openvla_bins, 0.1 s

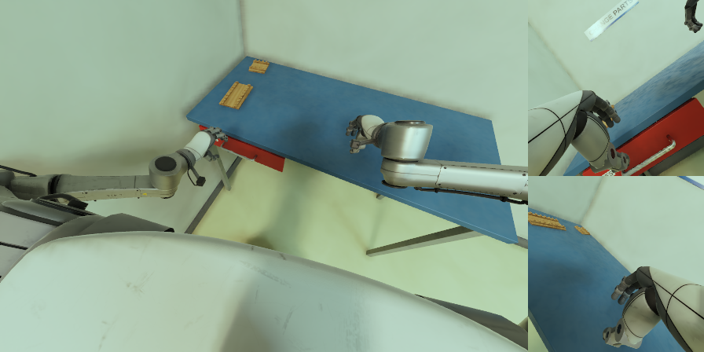R 301 -119 604, 2 31 95, 11 -95 30, 50, tips 13 18 134, 25 84 135, 6 84 135, -11 85 131. L -167 -107 670, 25 -1 97, -36 93 10, 55, tips 13 -15 135, 25 -86 136, 7 -87 135, -11 -87 131. Base. Head 14 60. Camera 730, 0 -50 -87

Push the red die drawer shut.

128 128 128 128 128 128 124 128 128 128 128 128 128 128 128 128 128 128 128 128 128 127 127 128 128 146 128 128 128 128 128 128 128 128 128 128 128 128 128 128 128 128 128
